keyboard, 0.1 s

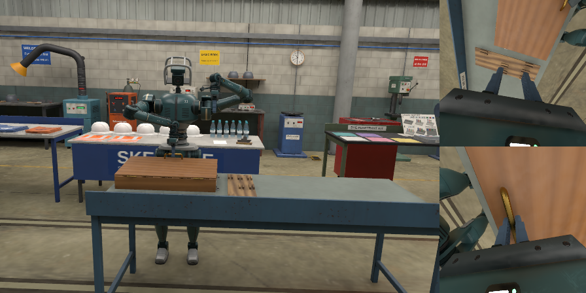R -305 525 2213, -1 100 -10, -1 -10 -100, 12. L -29 199 2104, 0 98 -22, 2 22 98, 40. Base. Camera 663, 1 20 98, 100 -3 0

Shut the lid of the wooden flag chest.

R> f1 x3
